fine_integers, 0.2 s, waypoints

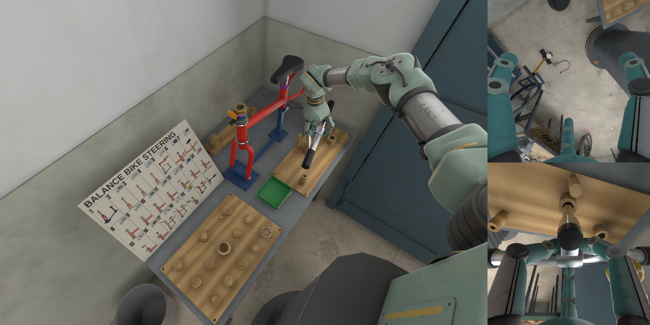R 398 -639 152, -23 -6 -97, -34 -93 14, 29, tips 0 -19 145, 17 11 145, -24 14 146. L 408 348 594, 0 0 -100, 0 -100 0, 142, tips 0 82 147, 71 -41 147, -71 -41 147. Base. Camera 246 47 897, 34 -45 -82, -82 -57 -3
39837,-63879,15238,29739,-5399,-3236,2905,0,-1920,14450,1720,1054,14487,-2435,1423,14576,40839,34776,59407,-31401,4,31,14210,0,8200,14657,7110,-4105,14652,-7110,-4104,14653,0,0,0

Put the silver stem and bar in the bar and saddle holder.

40269,-63814,15326,29730,-5400,-3229,1415,-200,289,13161,-1880,252,12086,2055,-1070,10483,40854,34768,59405,-31406,1,21,14210,0,8202,14656,7110,-4105,14652,-7111,-4104,14652,-11,-5,-2
